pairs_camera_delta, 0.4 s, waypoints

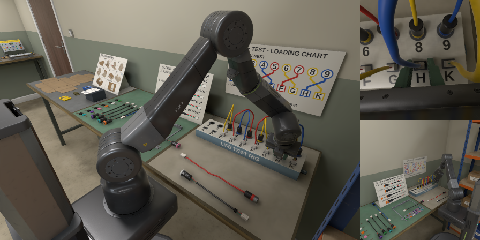R 424 148 801, 32 55 77, 77 32 -55, 27. Base. Camera 605, -2 -86 -51

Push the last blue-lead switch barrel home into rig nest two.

position x=-36 y=-34 z=-59 rotation rx=-0.4 ry=-0.6 rz=+0.2 | base forward=+0 left=+0 turn_left=+0.0
